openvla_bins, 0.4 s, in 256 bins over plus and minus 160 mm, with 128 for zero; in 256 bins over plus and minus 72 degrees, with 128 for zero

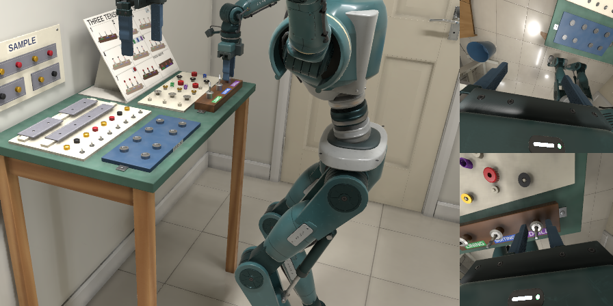R -5 -269 1746, -5 89 45, 35 -41 84, 36. L -168 -216 978, -5 89 45, 32 -42 85, 110. Base. Camera 1466, 5 -89 -45

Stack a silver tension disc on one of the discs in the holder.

127 113 118 128 128 128 84 128 128 128 128 128 128 255 128 128 128
